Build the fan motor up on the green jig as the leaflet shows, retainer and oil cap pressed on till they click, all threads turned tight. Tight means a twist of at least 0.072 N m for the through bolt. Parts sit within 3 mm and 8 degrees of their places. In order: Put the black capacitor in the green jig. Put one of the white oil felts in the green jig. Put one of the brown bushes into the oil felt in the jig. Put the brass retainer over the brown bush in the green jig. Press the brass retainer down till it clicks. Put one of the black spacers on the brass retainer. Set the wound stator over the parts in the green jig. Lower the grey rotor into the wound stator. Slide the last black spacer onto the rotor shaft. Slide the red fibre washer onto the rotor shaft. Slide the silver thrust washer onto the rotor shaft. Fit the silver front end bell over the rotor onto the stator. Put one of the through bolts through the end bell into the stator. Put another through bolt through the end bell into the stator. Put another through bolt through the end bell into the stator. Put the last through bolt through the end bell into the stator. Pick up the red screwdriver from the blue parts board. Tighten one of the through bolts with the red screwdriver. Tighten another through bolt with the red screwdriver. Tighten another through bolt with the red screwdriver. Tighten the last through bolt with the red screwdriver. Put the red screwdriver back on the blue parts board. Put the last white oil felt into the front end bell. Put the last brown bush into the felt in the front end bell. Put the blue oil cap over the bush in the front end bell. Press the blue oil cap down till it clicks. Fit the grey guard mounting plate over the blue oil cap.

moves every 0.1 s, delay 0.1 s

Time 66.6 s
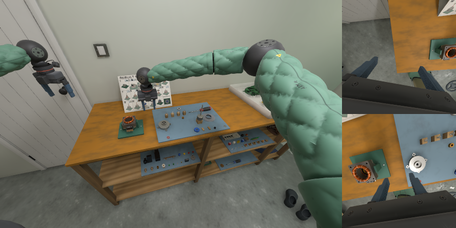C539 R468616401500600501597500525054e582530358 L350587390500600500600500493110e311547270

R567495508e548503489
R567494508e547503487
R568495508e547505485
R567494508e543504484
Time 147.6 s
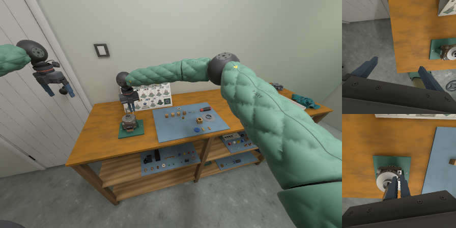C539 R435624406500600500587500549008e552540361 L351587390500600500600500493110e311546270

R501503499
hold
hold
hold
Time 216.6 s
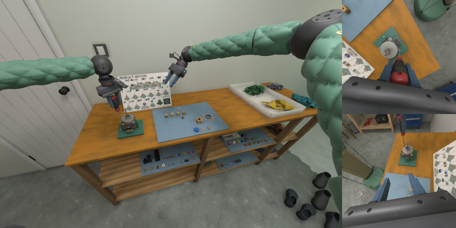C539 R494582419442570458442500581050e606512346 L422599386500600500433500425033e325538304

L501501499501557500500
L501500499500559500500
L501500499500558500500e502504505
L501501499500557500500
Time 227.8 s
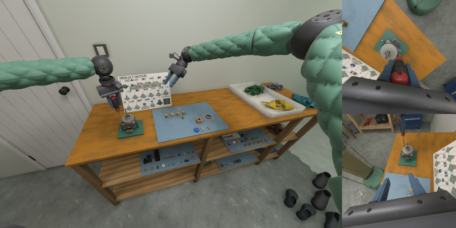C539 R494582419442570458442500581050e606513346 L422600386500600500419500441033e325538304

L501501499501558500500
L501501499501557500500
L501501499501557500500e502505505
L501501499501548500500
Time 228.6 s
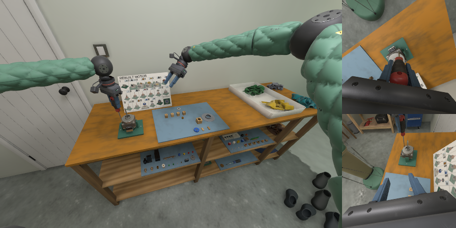C539 R494582419442570458442500581050e606513346 L422600386500600500413500550033e325540304

L501497499
L501493499501497500500
L501492499501479500500e504497505
L501494499501458500500e504495505
L502497498500448500500e504496506
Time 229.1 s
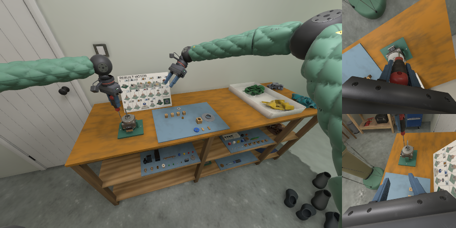C539 R494582418442570458442500581050e606512346 L422598385500600500408500539033e325539304

L502498498500446500500
L501499499500445500500e504498506
L500499499500445500500
L500498499500445500500e503498505
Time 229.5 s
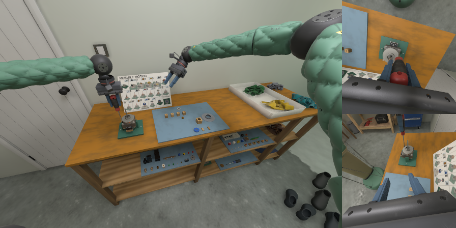C539 R494582418442570458442500581050e606512346 L422598385500600500406500465033e325538304

L501498499500445500500
L501497499500445500500e504497506
L501498498500445500500
L501498499500446500500e504495505
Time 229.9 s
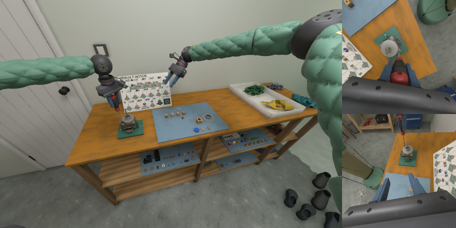C539 R494582418442570458442500581050e606512346 L422598386500600500459500409033e325537304

L501498499500445500500
L501497499500445500500
L501498498500446500500e503497505
L500499498500446500500
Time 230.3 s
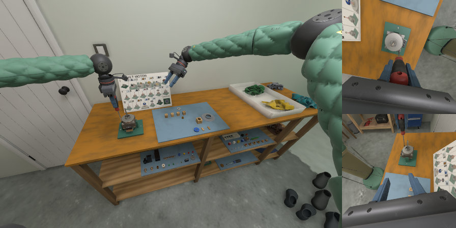C539 R494582418442570458442500581050e606512346 L422598386500600500536500407033e325536304

L501499499501448500500e504495505
L501502499501466500500
L501504499500490500500
L501504498500519500500
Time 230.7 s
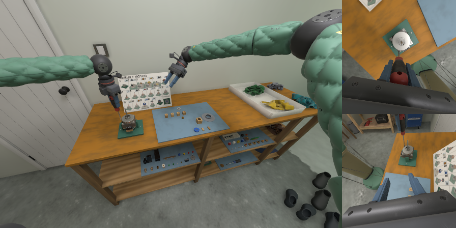C539 R494582418442570458442500581050e606512346 L422599386500600501586501448033e326534303

L500501499500540500500
L501500499500552501500e503503507
L501500499500554501500
L501500499500556501500e504500507
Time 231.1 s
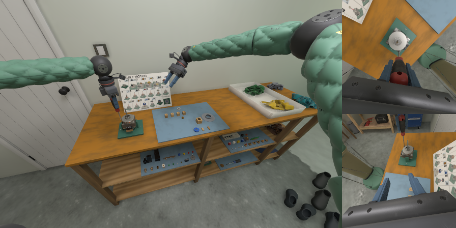C539 R494582419442570458442500581050e606512346 L422600386501600500555500417033e325536303

L501500499500554501500
L501500499501554501500
L501500499501555501500e502505506
L500500499500554500500
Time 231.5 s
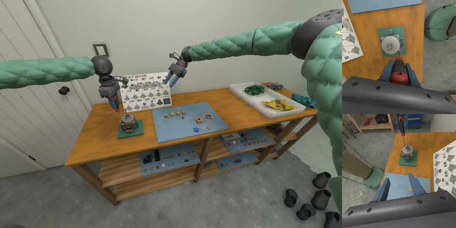C539 R494582419442570458442500581050e606512346 L422600386500600500480500402033e325537304

L501500499500552500500e503501506
L501500499501534501500
L501500498501515501500
hold
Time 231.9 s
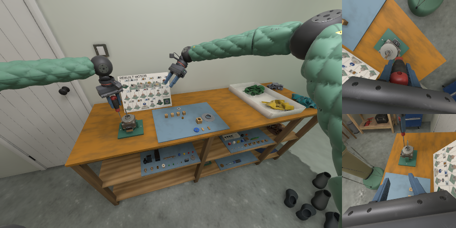C539 R494582419442570458442500581050e606513346 L422600386500600500426500433033e325538304

hold
L501493499
L501487499500499500500
L501483501500488500500
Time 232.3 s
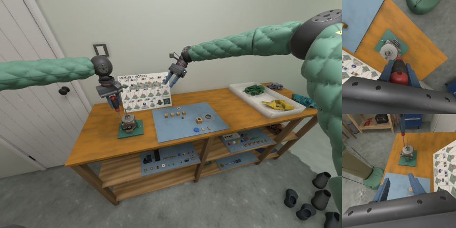C539 R494582418442570458442500581050e606512346 L422600385500600500424500435033e325538304

L500482502501475501500
L500492503501460501500e506494508
L499496505500448500500e506495508
L499498507500443500500e507494509
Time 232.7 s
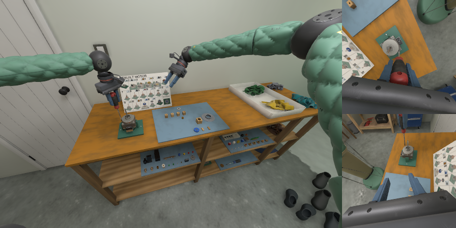C539 R494582418442570458442500581050e606512346 L422595387500600501457500410033e325536304

L499500507500441500500e506497509
L499498507500442500500e506497509
L499498506500442500500e506497509
L499497505501442500500e506496508
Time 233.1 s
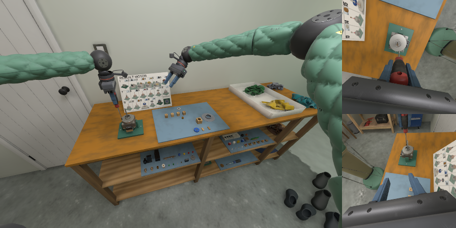C539 R494582418442570458442500581050e606512346 L421595390500600500538500408033e327534305

L500498505501442500500e506495508
L499498506500442500500e507495509
L499498507500442499500e507496509
L499498507500443500500e507495509
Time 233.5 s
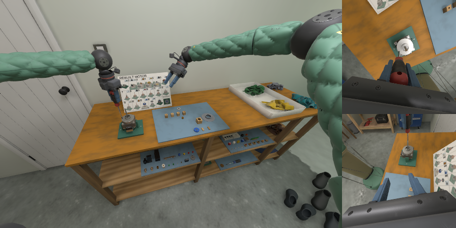C539 R494582418442570458442500581050e606512346 L420595393500600500594500466033e328532306

L499497506500443500500e507495509
L499498505500442500500e507496509
L499498505501443500500e506497508
L499498506501441500500e507496509
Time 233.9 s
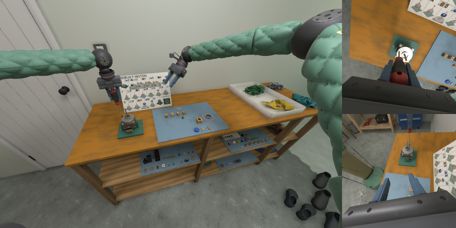C539 R494582418442570458442500581050e606512346 L419595396500600500589500546033e329530307

L499497506501442500500e508495510
L499498506500441500500e508495510
L500498506500442500500e508495510
L500499506501445500500e508495510
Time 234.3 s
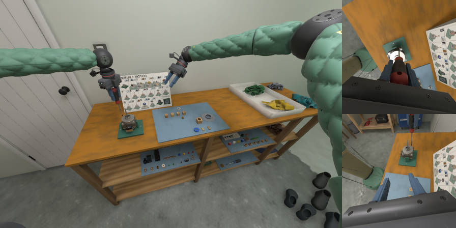C539 R494582418442570458442500581050e606512346 L418595399500600500526500596033e330527308

L500499504501458500500e507496509
L500499502500473500500e506498508
L500499500500487500500
hold
